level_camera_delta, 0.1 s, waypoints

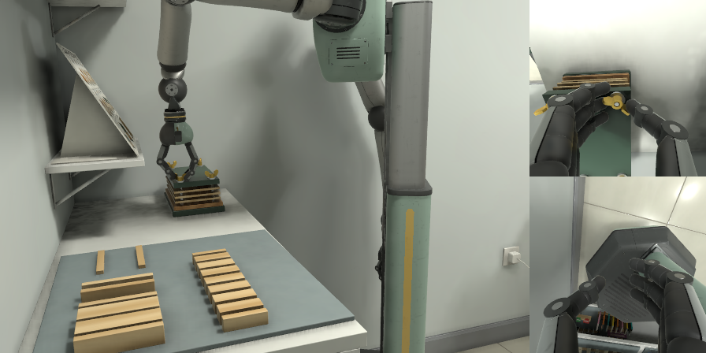R 421 724 1534, -1 100 0, 56 1 -83, 31, tips 0 -25 145, 23 23 146, 0 24 147, -23 23 146. L -247 255 1276, 1 100 1, -99 1 -17, 22, tips 0 20 144, 23 -19 146, 0 -20 147, -23 -19 146. Base. Camera 1236, -1 21 98, 100 3 0

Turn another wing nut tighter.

R500500500501499501499t500500500i500500501m500499500r500500500 L500480510500503500518t500510501i500494500m500493499r500494500 B500500500
